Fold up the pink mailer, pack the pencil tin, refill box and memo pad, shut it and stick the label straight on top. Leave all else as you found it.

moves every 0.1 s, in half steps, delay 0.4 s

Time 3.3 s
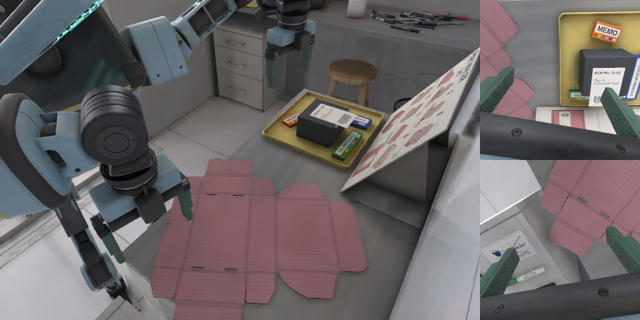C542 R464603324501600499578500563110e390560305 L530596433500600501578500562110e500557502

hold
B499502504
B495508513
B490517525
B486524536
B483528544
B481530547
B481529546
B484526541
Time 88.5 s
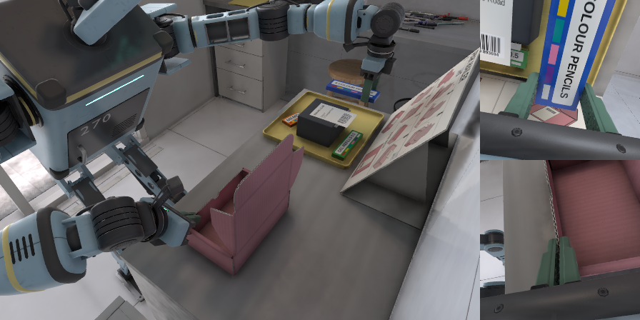C542 R473637358543570556579500439003e375604307 L593622454500600500563500578051e525578490

L472500481498486501500e499496528
L444500460498472501500e498494550
L426498451501464502500
L416500444501458502500
L410500436500456503500
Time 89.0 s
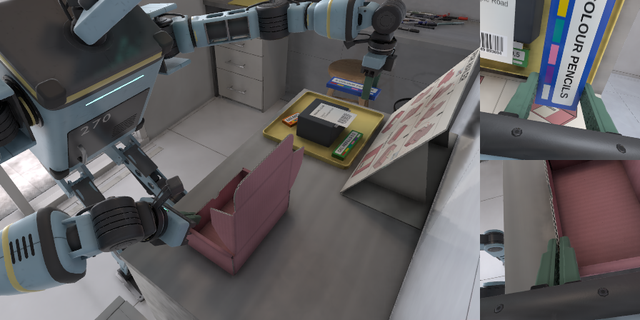C542 R473637358543570556579500439003e375604307 L593622454500600500561500579051e525577490

L406500434500454503500e500496513
L406500434500452503500e500492503
L407498436500454503500e499494493
L407498436500454503500e501494484
L406500434501454502500e503496475
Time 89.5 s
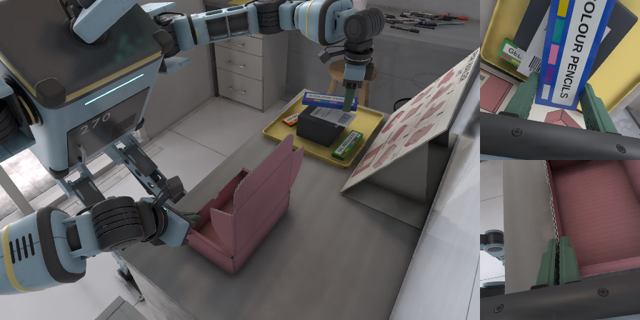C542 R473637358544570556579500439003e375604307 L571622440500600500529500596051e524577501

L407500436501454502500e503492465
L407500436500452503500e502488463
L410500436500452503500
L408502435501454502500
L413504431501454502500
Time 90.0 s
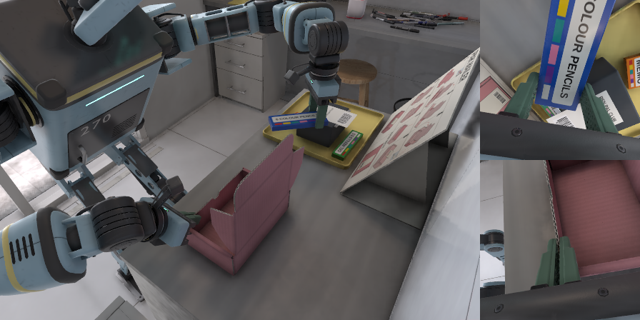C542 R473637358543570556579500439003e375604307 L543622421500600501482499598051e525575496

L420510423501452502500
L428514417500452503500e490492419
L436516411500456503500e484490411
L440514407500464500500
L442512406500478500500
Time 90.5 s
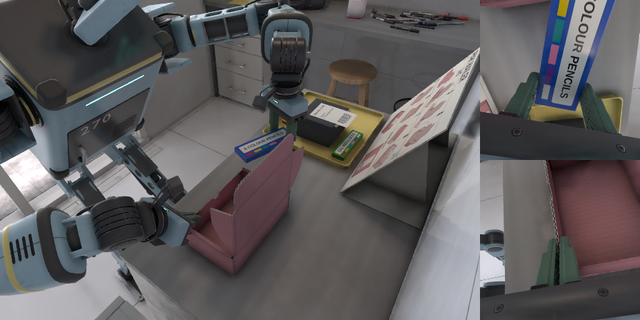C542 R473637358543570556579500439003e375604307 L519624403500600501441499581051e524573480

L449520415500490500500
L465544439
L482570464
L495584481e495536481
L500578490
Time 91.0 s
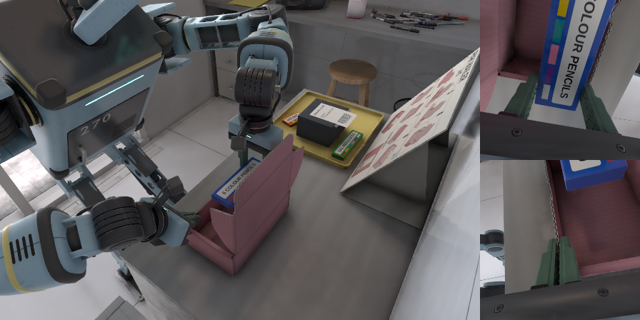C542 R473637358543570556579500439003e375604307 L503628379499600501422499562051e518573455

L499552496
L500528500
L501516502500498500500
L500510500
hold
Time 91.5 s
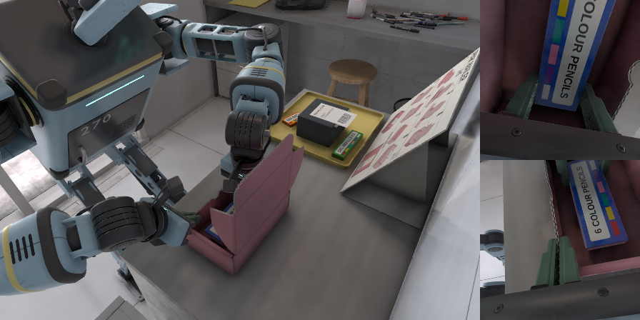C542 R473637358543570556579500439003e375604307 L500647373499600501422499562051e516582449

hold
hold
L501500502500500500512
hold
L500500500
hold
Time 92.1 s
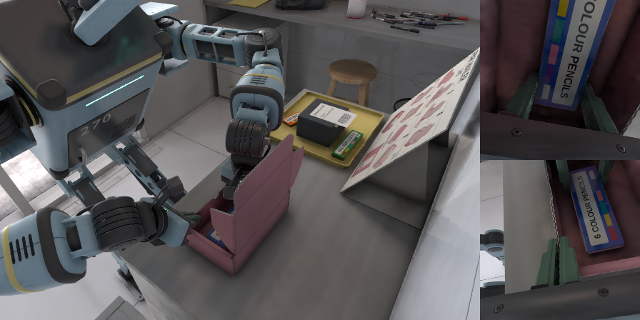C542 R473637358543570556579500439003e375604307 L500649373499600501421499562051e516583448

L498484501
L498444501
L501412507
L505404516e504450522
L515422536500502500497e512454541
